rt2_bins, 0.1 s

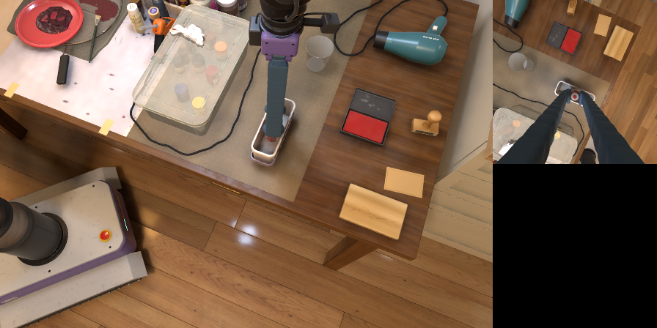R 836 -170 111, 2 0 -100, -47 -88 -1, 26. Camera 629 -540 875, 12 35 -93, 93 -38 -2

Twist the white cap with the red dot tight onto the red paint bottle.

0 128 128 127 128 128 128 253
